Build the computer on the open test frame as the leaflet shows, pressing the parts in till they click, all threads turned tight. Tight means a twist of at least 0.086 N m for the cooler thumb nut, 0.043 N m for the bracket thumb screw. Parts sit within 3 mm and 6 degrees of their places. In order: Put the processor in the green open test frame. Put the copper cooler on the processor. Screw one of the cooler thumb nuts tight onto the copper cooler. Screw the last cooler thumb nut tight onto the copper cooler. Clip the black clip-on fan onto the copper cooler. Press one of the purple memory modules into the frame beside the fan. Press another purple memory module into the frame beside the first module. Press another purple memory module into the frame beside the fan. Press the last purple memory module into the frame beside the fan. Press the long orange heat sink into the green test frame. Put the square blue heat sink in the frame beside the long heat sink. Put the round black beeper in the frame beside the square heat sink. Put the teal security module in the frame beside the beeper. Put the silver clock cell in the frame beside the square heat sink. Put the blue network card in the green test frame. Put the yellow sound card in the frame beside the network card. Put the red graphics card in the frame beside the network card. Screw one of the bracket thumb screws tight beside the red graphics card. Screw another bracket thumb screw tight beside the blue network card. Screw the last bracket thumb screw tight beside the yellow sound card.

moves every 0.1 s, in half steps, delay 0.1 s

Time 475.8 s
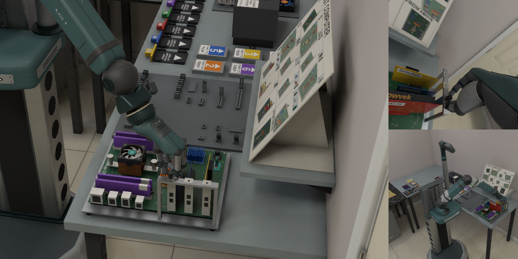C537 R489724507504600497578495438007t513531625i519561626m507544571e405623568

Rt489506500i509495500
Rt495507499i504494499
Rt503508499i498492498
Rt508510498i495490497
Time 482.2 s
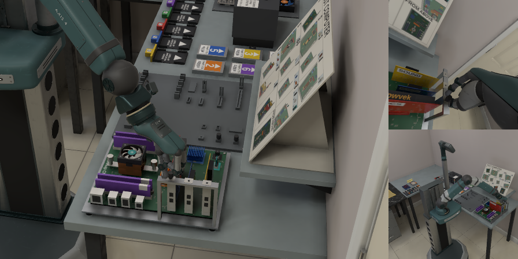C537 R489724507504600497578495438000t506540624i525554625m507544571e405623568

Rt509504500
Rt509505499i497493497
Rt509506498i496493497
Rt509507497i496492496
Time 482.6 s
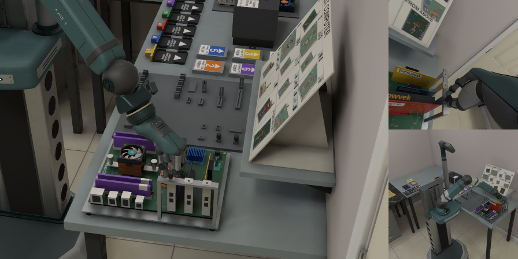C537 R489724507504600497578495438000t509538625i523555626m507544571e405623568

Rt509507497
Ri498491496
Rt508510497
Ri499490497
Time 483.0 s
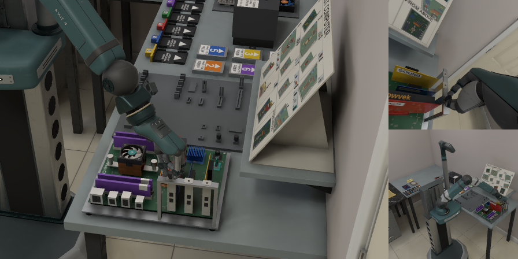C537 R488724506504600497578495438000t513536624i517557626m507544571e405623568

Rt503497500i498502500
Rt503495500i499505500
Rt501495500
Rt496498500i504502500
